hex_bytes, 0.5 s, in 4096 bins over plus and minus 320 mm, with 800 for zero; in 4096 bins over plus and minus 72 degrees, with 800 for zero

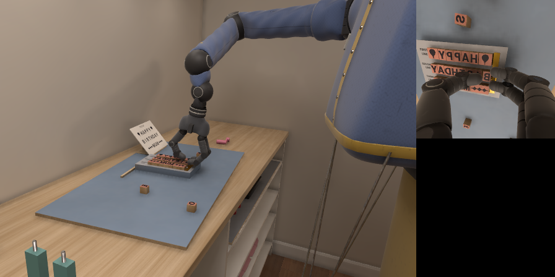R -58 403 1088, -17 98 4, 95 17 -28, 13, tips 0 -18 159, 15 18 161, -15 18 162. Base. Camera 455, 1 28 96, 100 -5 0

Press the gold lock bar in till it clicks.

7FD7DD7277B6801800EAF8008008008007EB7EE8007E97EF800800800
